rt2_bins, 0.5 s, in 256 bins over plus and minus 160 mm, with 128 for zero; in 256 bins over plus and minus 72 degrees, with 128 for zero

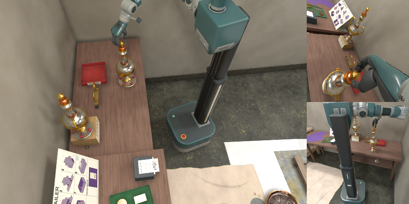R 472 -307 1128, -1 -1 -100, 91 40 -1, 32, tips 15 23 124, 24 71 126, 6 70 125, -10 40 65, -22 40 58. Base. Camera 669 761 2165, -19 -48 -86, -93 36 0

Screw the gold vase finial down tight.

0 128 128 128 128 128 212 169 128 128 128 128 128 128 128 128 128 128 128 128 128 127 129 128 128 128
